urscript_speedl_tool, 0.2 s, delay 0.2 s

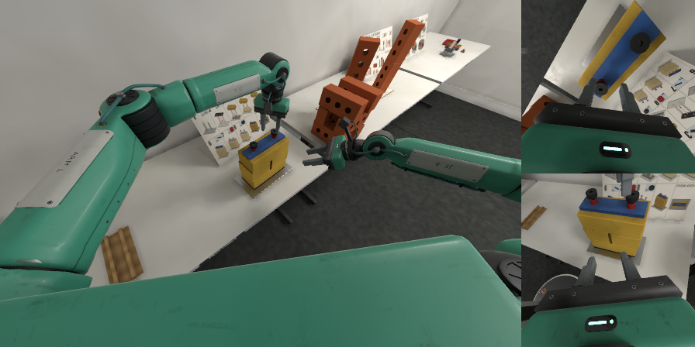R 170 463 416, -75 59 31, 38 -1 92, 47. L 37 430 532, 0 100 -1, -94 0 35, 45. Base. Camera 691, 0 80 60, 100 0 0

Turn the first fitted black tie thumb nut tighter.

speedl(in_tool([0.000, 0.000, 0.000, 0.00, 0.00, 0.00]), a=5) # right
rq_move(146) # right
speedl(in_tool([-0.010, -0.002, 0.075, 0.00, 0.00, 0.00]), a=5) # left
rq_move(151) # left
set_base([0.000, 0.000, 0.00])
